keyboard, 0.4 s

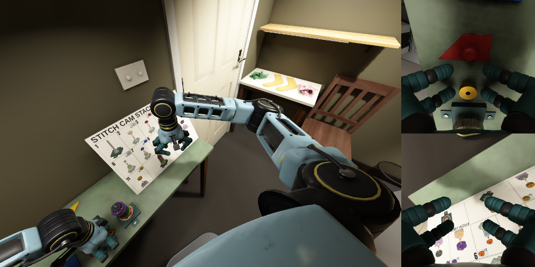R -103 437 315, 0 100 0, -92 0 -40, 40, tips 19 -28 112, 19 28 112, -19 28 112, -19 -28 112. L -334 612 48, 0 100 0, -81 0 59, 34, tips 19 25 110, 19 -25 110, -19 -25 110, -19 25 110. Base. Camera 611, 0 74 68, 100 0 0

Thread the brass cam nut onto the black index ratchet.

L> f3 x12 thumb 0 -6 0 index 0 5 0 middle 0 6 0 ring 0 -5 0
